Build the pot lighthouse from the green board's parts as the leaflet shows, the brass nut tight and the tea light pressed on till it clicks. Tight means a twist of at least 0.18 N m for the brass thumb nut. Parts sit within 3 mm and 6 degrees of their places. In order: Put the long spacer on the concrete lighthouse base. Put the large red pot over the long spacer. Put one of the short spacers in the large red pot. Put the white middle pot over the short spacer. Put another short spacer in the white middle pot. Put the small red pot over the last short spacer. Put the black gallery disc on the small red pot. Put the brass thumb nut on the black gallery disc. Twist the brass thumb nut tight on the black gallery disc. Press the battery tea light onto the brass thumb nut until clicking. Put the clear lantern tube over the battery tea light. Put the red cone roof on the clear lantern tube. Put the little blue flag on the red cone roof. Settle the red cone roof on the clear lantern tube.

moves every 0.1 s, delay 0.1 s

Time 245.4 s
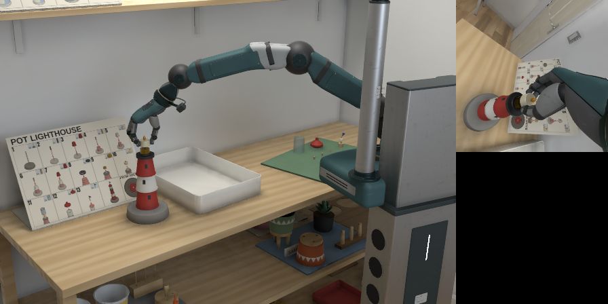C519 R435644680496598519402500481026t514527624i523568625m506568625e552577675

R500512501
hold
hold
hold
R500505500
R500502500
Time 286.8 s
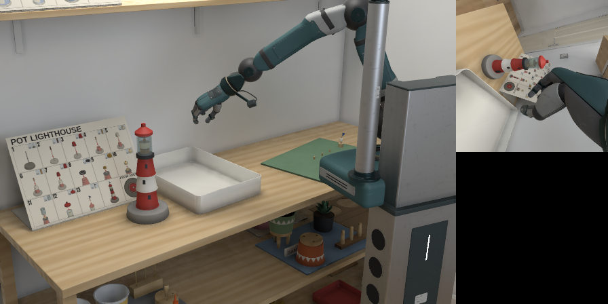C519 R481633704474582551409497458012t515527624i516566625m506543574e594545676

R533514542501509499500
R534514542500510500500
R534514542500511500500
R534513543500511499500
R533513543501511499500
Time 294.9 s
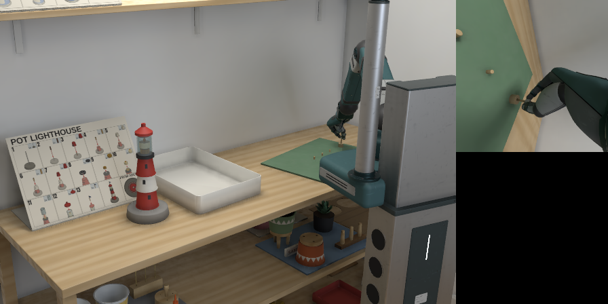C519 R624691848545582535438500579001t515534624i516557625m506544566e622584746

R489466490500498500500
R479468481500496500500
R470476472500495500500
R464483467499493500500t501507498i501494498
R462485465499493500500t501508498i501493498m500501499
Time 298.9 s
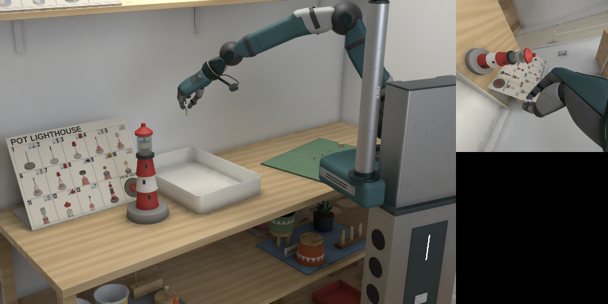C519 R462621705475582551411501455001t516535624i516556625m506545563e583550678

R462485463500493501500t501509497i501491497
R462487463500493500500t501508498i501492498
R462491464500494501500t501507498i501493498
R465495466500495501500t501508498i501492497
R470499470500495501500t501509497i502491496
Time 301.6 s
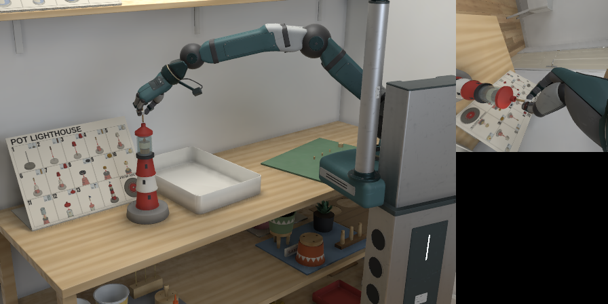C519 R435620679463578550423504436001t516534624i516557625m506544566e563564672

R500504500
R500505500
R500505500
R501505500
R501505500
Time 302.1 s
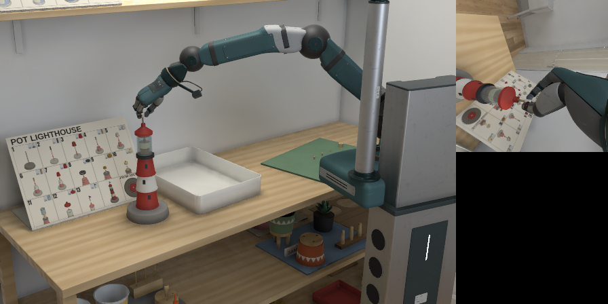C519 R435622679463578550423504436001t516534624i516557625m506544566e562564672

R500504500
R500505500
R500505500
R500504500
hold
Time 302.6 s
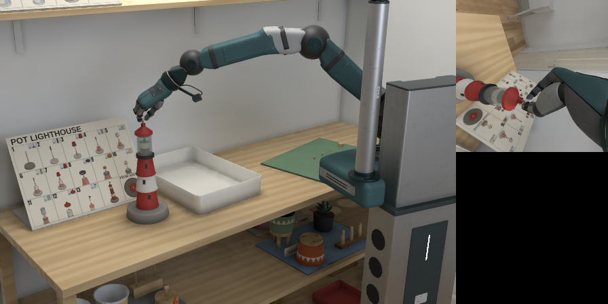C519 R435624679463578550423504436001t516534624i516557625m506544566e562565672

hold
hold
hold
Rt500504499i500497499
Rt500501500i500499500
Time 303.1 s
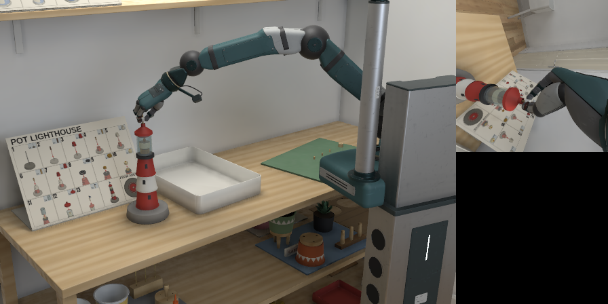C519 R435625679463578550423504436001t516534624i516557626m506544566e562565672

Rt500499500i500501500
Rt500497500i500503500
Rt500495500i499505500
Rt500494500i499507500m500499503
Rt499497500i499505500m500499505
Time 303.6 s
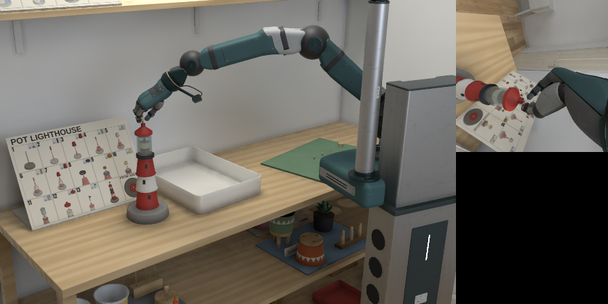C519 R435625679463578550423504436008t516529625i515562626m506544567e562565672

Rm500500505
R501499500t500501500m500500505
R504498496500499500500t500501500m500500502
R507496492m500500502
R511492486500498500500m500500501
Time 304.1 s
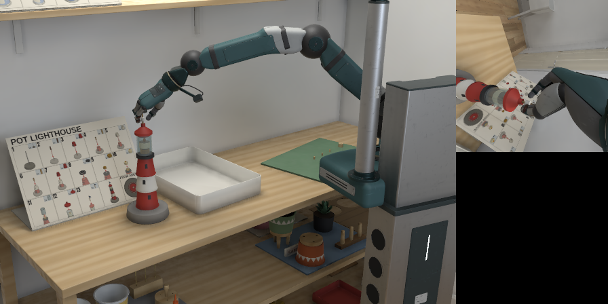C519 R436624677462578550424504435010t515529624i515565626m507543573e563563671

R514488480500497500500
R516484473500495500500
R517480468500495500500
R516478467500495499500
R515478468500495499500
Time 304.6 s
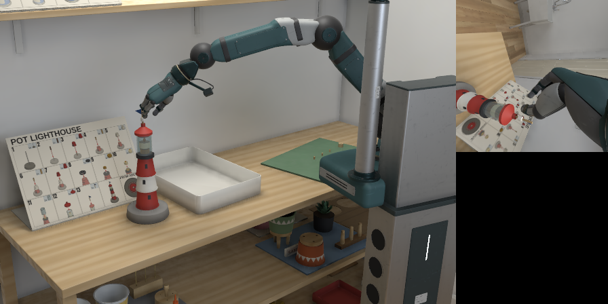C519 R444615663458578546429504429010t515529624i515565626m507543574e572556667

R513482472500495500500
R510486478500496500500
R507490484
R505494490500498499500
R503496495500499500500
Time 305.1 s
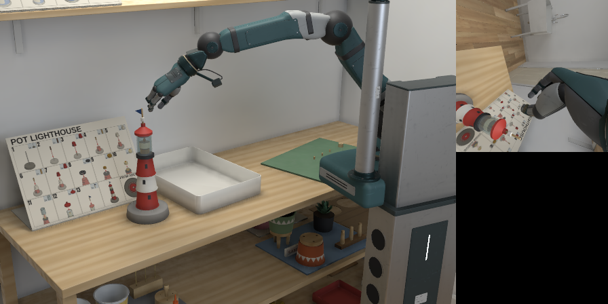C519 R449608652456578544434505425010t515529624i515565626m507543574e576553665

R501498498
hold
hold
R499504505t500497500i500502500
R497509511500501501500
R495515518500503503500i500502500
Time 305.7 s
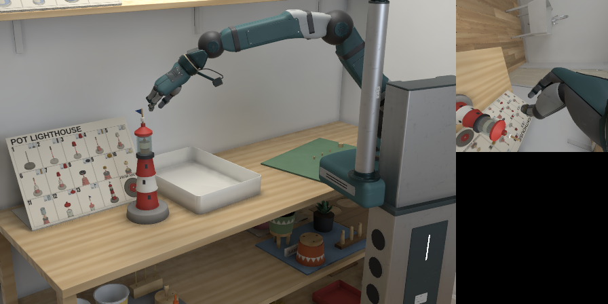C519 R449609653455578544434504425011t515528624i515566626m507543574e576553665

R494520523500503503500t500499500
R493524528501504503500
R491526529501504504500
R490524526501504503500
R490520520500503502500
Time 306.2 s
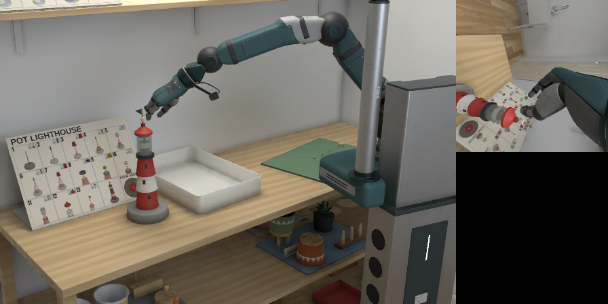C519 R445621666454575548429501430014t515526624i515567626m507543574e572556669

R491515514500502501500
R493509509500501500500
R497504505
R499501502
R500500501
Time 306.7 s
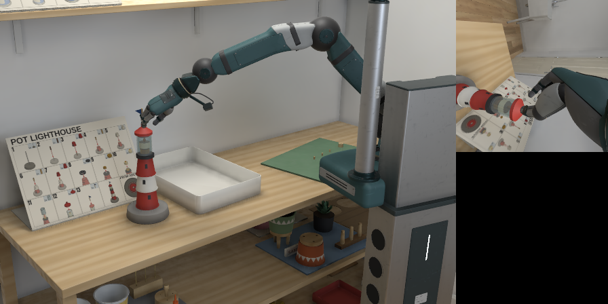C519 R441627672455574549427500432014t515526624i515567626m507543574e569559670

R500500501500500500500
hold
hold
R501499500
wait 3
R497502503
R494504507500501500500
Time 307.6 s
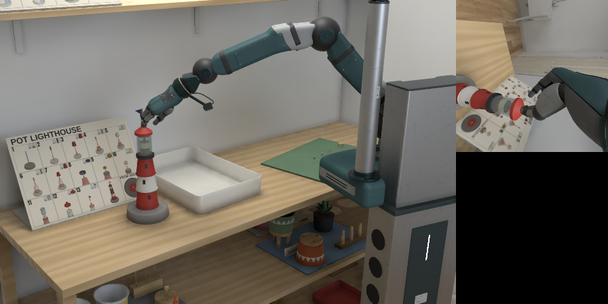C519 R441626672455574549427500432014t515526624i515567626m507543574e568559670

R492505510500502500500
R491505511
R492503510500502501500
R493503509
R494501508500501500500
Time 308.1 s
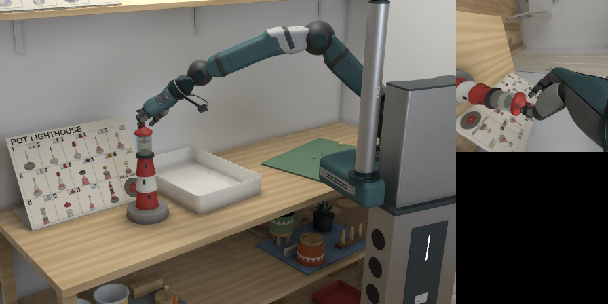C519 R437629677456574550425500434014t515526624i515567626m507543574e564562672

R495501507
R497500504
hold
hold
R500500500500500500500t500506500i500494500
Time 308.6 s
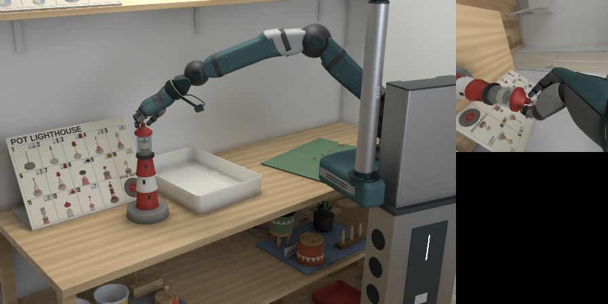C519 R435629680457574551424500435014t515526624i515567626m507543574e563564672

R500500500
Ri500494500
Rt500505500i501493500
Rt500505500i501494500
Ri501493500
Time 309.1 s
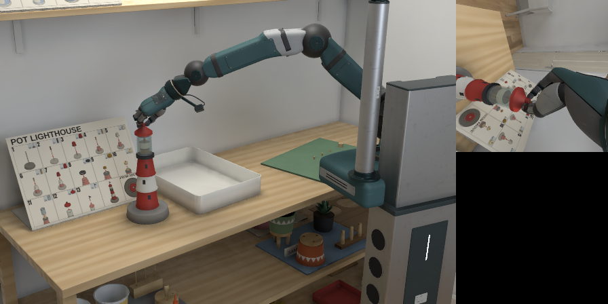C519 R435629680457574551424500435003t515533625i516559626m507543574e563564672

Rt500502499i500496499
Rt501506498i501492497m500500499
Rt501510496i502490495m500500497
hold
Rt501511497i502490497m500500497
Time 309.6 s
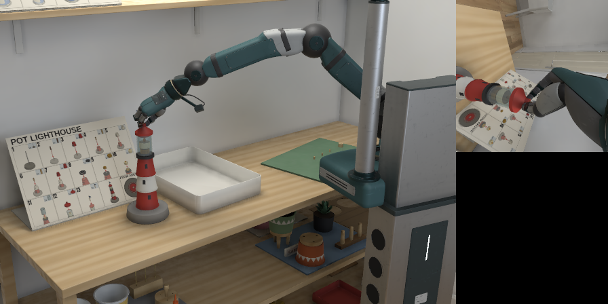C519 R435629680457574551424500435001t515534624i516557625m507543572e563564672

Rm500500497
Rm500500497
hold
Rm500500497
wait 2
Rm500500497
R500499500
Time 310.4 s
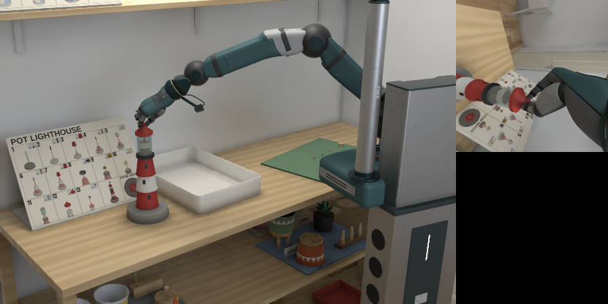C519 R435629680457574551424500435001t515534624i517557626m507544566e563564672

R501499500
Rm500501498
R501500500
hold
hold
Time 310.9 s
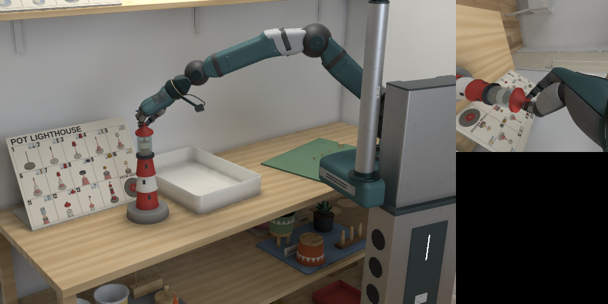C519 R435629680457574551424500435002t515534624i517557626m507545563e563563672

Rt501508498i501492497
Rt500503499i500497499
R500500500t500499500i500501500
Rt500497500i500503500
Rt500495500i500505500
Rt500492499i499510499m500499505
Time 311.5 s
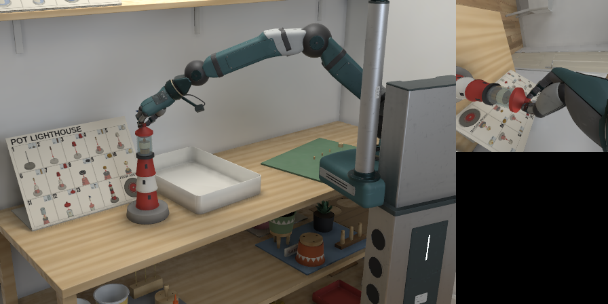C519 R435629680457574551424500435006t515531625i516560626m507545563e563564672

Rt500495500i499508500m500499504
Rt500498500i499505500m500499508
Rt500501500i499501500
Ri500499500
Rm499501503
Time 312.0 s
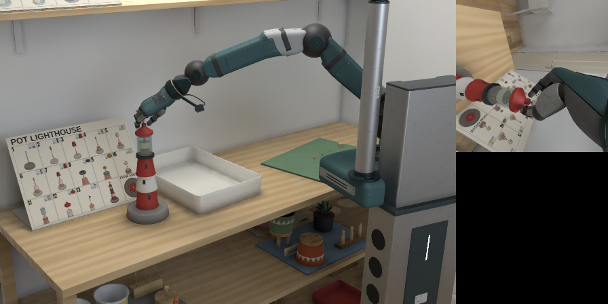C519 R435629680457574551424500435013t515527624i515567626m506544572e563564672

Ri500499500m499500502
Rm500500502
R501500499m500500502
R504499495
R509497490500499500500t500494500i500506499
R514495484500498500500t500487500i500513499
R518492479499497499500i500512500
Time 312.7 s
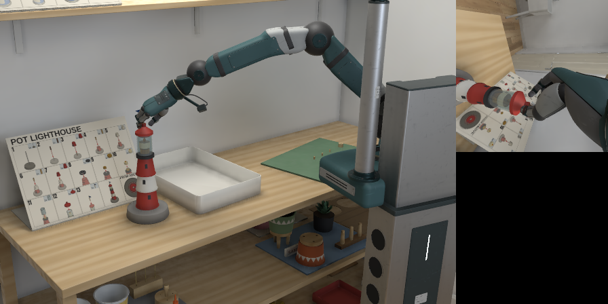C519 R439628675456574550425500433020t515522624i515571625m506544574e566561671

R520485473498497498500
R520479469497497497500
R520474468496498496500
R519473468496498496500
R517476470497498497500
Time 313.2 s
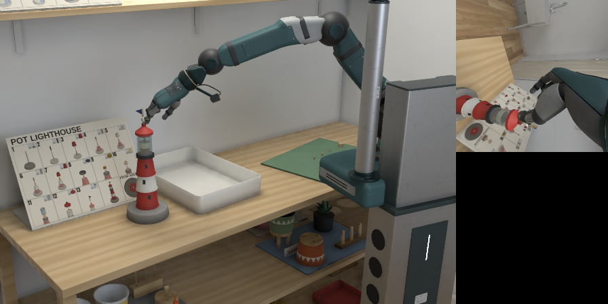C519 R449617659457579544429500430032t515514624i515579626m506544574e576553667

R514481475497498497500
R509487483498499497500
R505491489
R503496494
hold
